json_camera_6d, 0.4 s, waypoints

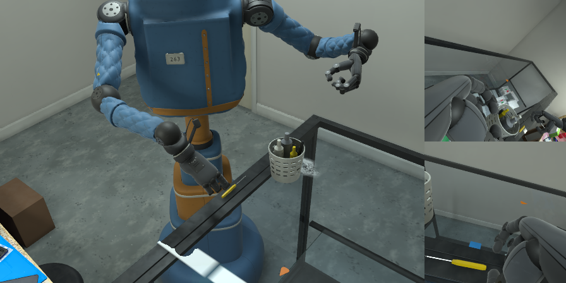R 13 130 1297, 32 57 76, 61 49 -62, 14, tips 17 25 107, 26 67 109, 6 44 75, -13 40 67. L 370 -182 1368, -90 43 1, -35 -75 56, 6, tips 17 -30 107, 25 -62 109, 6 -44 75, -13 -40 66. Camera 1934, -6 -80 -59
{"right": {"position": [0.013, 0.130, 1.297], "rotation": [0.727, -0.659, 0.193, 0.609, 0.490, -0.623], "gripper": 0.014, "thumb": [0.017, 0.025, 0.107], "index": [0.026, 0.067, 0.109], "middle": [0.006, 0.044, 0.075], "ring": [-0.013, 0.040, 0.067]}, "left": {"position": [0.370, -0.182, 1.368], "rotation": [-0.246, -0.498, -0.831, -0.352, -0.753, 0.556], "gripper": 0.006, "thumb": [0.017, -0.030, 0.107], "index": [0.025, -0.062, 0.109], "middle": [0.006, -0.044, 0.075], "ring": [-0.013, -0.040, 0.066]}}

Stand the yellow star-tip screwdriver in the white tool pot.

{"right": {"position": [0.042, 0.164, 1.337], "rotation": [0.732, -0.656, 0.187, 0.603, 0.494, -0.626], "gripper": 0.014, "thumb": [0.017, 0.025, 0.107], "index": [0.026, 0.067, 0.109], "middle": [0.006, 0.044, 0.075], "ring": [-0.013, 0.040, 0.067]}, "left": {"position": [0.370, -0.182, 1.368], "rotation": [-0.247, -0.498, -0.831, -0.352, -0.753, 0.556], "gripper": 0.007, "thumb": [0.017, -0.030, 0.107], "index": [0.026, -0.062, 0.109], "middle": [0.006, -0.044, 0.074], "ring": [-0.013, -0.040, 0.066]}}
